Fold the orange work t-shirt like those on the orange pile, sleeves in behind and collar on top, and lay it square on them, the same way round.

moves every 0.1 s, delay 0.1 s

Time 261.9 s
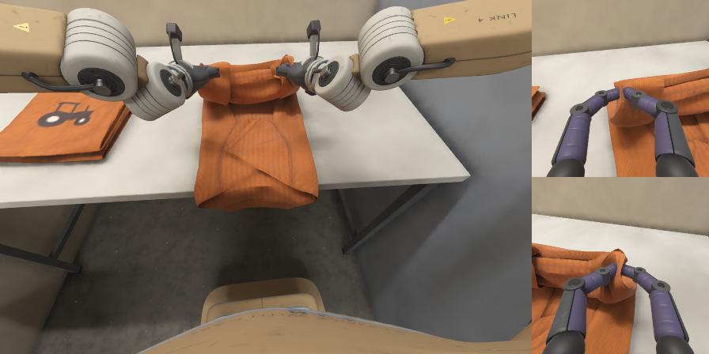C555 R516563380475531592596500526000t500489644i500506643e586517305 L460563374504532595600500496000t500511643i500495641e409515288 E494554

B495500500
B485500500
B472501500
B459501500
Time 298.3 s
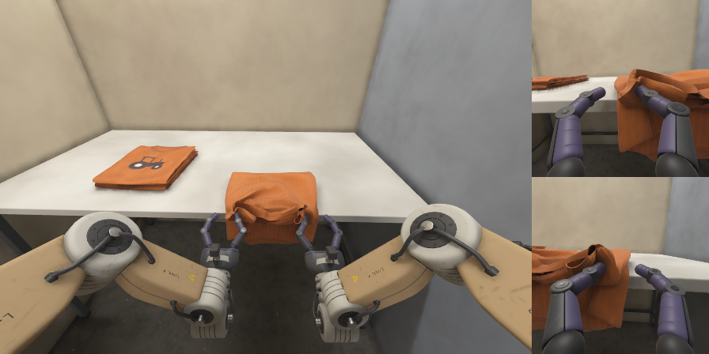C532 R536601353499473596600500501042t500470646i500529647e566560298 L471601355498473596600500502043t500530646i500471647e438563296 E500531

R507498496495500500500 L493499494495500499500
R506499495495500500500 L494499494495500499500
R505500493494500500500 L494500493495500500500
R505500492494500500500 L495500492495500500500
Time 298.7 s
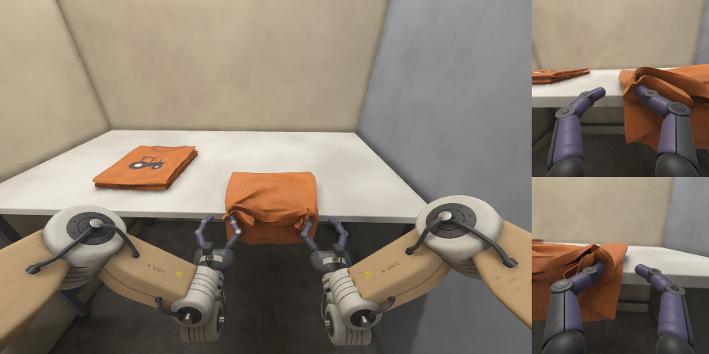C532 R539601352498481598600500502042t500470646i500529647e571557298 L468601353498481598600500502043t500530646i500471647e432561296 E500531

R504501492495500500500 L496500492495500500500
R503501491495500500500 L497500491495500500500
R502501490495500500500 L498501490495500500500
R501500489495500500500 L499501489495500500500
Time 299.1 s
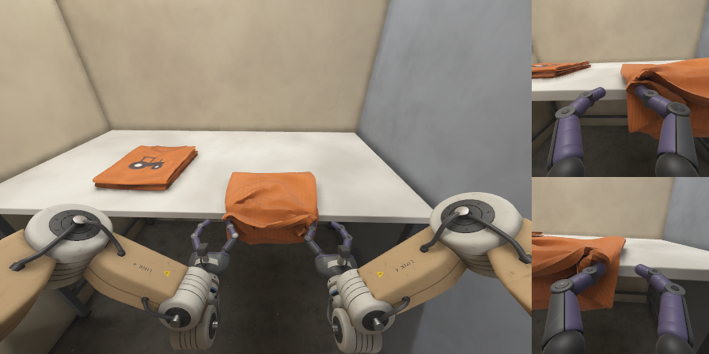C532 R540602349498490599600500502042t500470646i500529647e576555298 L466602349498489599600500502043t500530646i500471647e427560297 E500531

R500500489496500500500 L501500488495500500500
R499500489496500500500 L501500488495500500500
R499500490496500500500 L501500489496500500500
R499500491497500500500 L501500491497500500500
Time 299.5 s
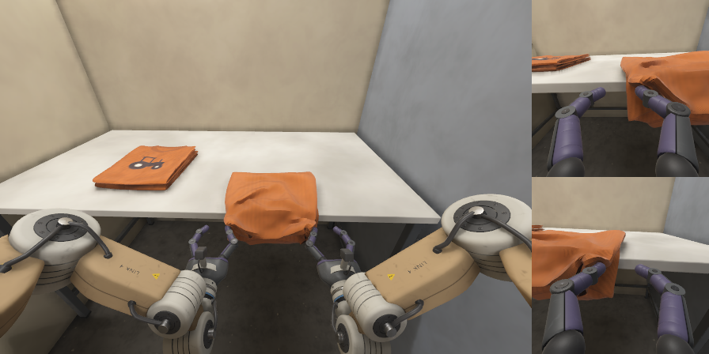C532 R540603345498496600600500502042t500470646i500529647e580556298 L466603345498496600600500502042t500530646i500471647e422562296 E500531

R499500493498500500500 L501500493498500500500
R499499494498500500500 L500500494498500500500
hold
hold
